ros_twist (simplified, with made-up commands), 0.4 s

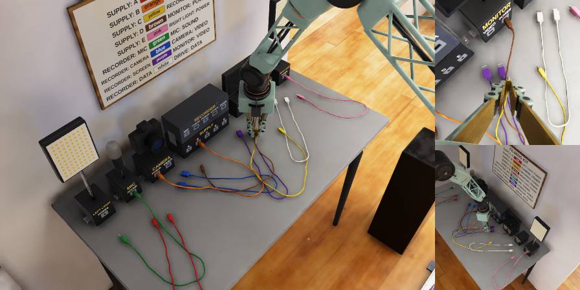R 890 -120 60, 10 -14 -98, -79 -62 1, 12. Base. Camera 211 726 1168, 49 -46 -74, -72 -69 -4

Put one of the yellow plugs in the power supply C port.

twist: {linear: {x: 0.065, y: 0.095, z: 0.006}, angular: {x: 0.01, y: 0.01, z: 0.71}}
gripper: {position: 0.000}
cmd_vel: {linear: {x: 0.000, y: 0.000}, angular: {z: -0.003}}
